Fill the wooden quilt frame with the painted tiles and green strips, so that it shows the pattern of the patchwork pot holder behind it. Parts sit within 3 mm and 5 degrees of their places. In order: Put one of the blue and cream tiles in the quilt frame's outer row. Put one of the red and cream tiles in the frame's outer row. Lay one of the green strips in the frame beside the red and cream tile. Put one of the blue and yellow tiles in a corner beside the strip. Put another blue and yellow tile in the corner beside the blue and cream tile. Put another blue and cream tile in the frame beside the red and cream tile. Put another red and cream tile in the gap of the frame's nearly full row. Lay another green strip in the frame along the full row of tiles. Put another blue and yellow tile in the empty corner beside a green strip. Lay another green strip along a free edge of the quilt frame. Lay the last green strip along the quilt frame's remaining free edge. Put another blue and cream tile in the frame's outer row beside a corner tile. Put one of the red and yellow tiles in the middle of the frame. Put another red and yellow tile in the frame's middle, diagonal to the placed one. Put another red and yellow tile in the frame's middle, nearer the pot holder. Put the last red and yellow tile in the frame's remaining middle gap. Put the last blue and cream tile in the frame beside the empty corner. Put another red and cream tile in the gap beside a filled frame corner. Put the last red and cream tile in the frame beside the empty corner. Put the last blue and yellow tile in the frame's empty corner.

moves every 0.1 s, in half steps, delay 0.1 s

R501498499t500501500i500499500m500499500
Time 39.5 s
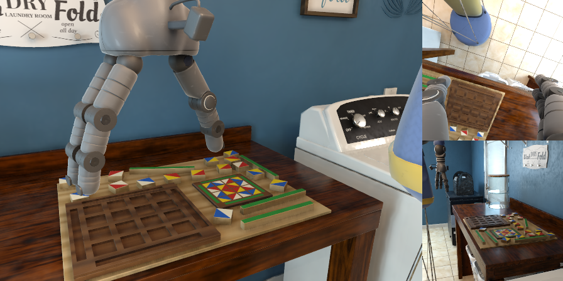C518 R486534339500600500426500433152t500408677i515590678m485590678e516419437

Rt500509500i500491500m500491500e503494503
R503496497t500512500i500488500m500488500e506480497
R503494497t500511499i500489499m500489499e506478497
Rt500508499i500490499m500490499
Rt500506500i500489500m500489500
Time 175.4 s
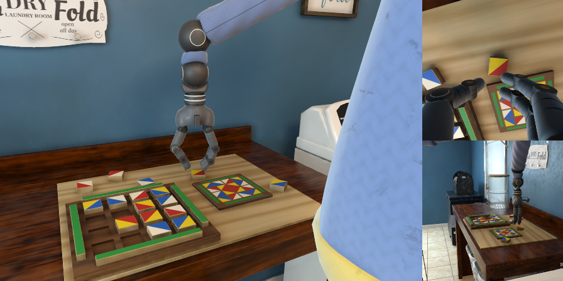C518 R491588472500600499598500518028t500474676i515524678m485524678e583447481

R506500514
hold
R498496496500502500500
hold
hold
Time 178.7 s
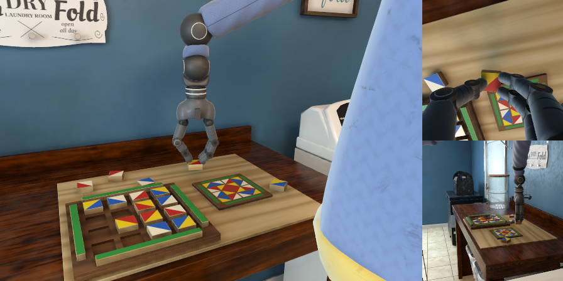C518 R489583473499600501598501519019t500479677i515520679m485520678e585444481

R443496411499488499500
R440496405499486499500
R440498402500486500500
R440498399500486500500
R440496402500488500500
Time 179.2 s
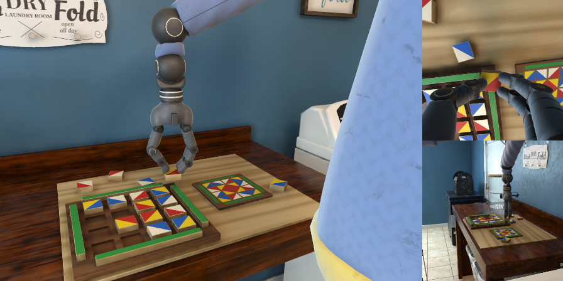C518 R474583450500600500595500530019t500479677i515520679m485520678e567444476

R439496404500488500500e419504470
R440498405500486500500e418504466
R440498402499486501500e422508464
R443500408499488501500
R449504416499490501500
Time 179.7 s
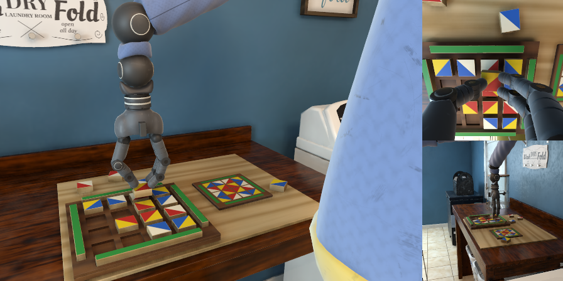C518 R458583425500600500591500541019t500479677i515520679m485520678e546445468

R462510438500492500500
R475518456500494500500
R488518478
R497514492
R500506497
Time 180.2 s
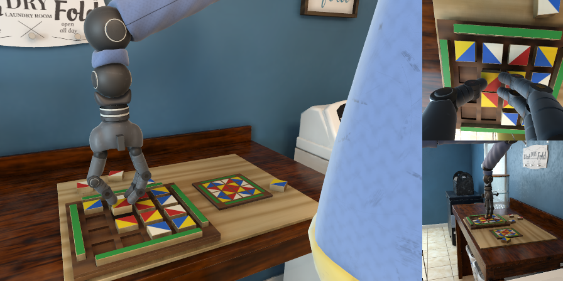C518 R451587414500600500589500546019t500479677i515520679m485520678e533449461

hold
R500498497
hold
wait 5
R500502497
R500508497
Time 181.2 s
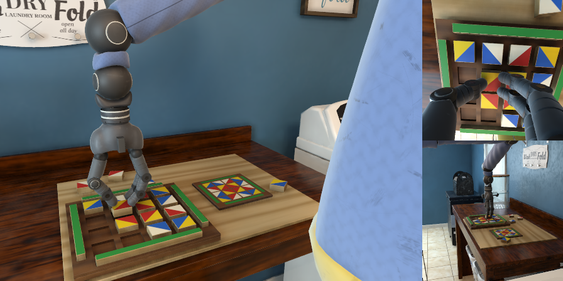C518 R451587414500600500589500546019t500479677i515520679m485520678e533450461

R501512496
R500510497
R500508497
R500508497
hold
